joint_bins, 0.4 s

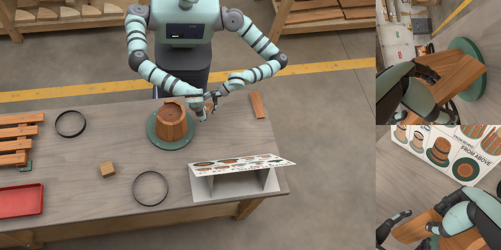R joints 107 23 -79 59 138 -94 90, 523 83 1025, -61 24 -75, 78 8 -62, 11, tips 13 26 105, 18 49 106, 4 50 105. L joints 48 61 -38 123 92 -52 -48, 477 96 963, 66 -25 -71, 31 95 -5, 61, tips 12 -2 104, 18 -77 105, 3 -76 105. Torso joints 227. Base. Camera 1271 -78 2381, -45 5 -89, 3 100 4

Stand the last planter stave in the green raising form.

128 128 128 128 128 128 128 0 128 128 128 128 128 128 128 128 128 122 155 140 150 145 129 140 194 128 128 128 128 128 128 128 128 128 128 128 128 128
